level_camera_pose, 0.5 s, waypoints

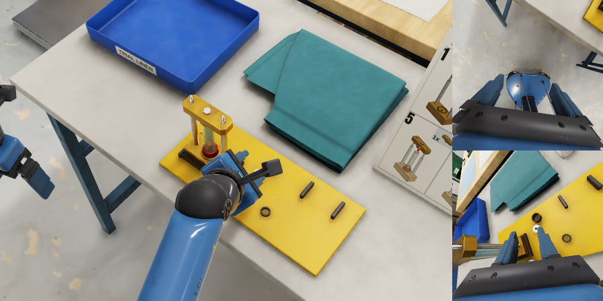R 24 825 516, 32 66 68, 57 44 -69, 41. L -366 780 471, 11 99 4, 91 -9 -41, 94. Base. Camera 912, -2 83 56, 100 2 0
R506706379532566568557544431041 L409695368511599504591491459094 B500500500

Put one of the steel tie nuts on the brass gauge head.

R509713382543556570585500448041 L408695368
